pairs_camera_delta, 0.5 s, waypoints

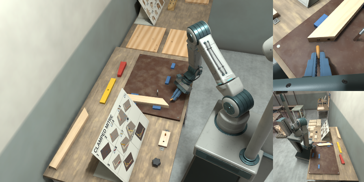R 237 42 1692, -52 78 34, -53 -61 59, 6. Base. Camera 1346, -5 -67 -74

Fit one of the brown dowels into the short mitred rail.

position x=-6 y=+11 z=+11 rotation rx=-1.8 ry=-1.4 rz=+3.9 grip=-6 | base forward=+0 left=+0 turn_left=+0.0
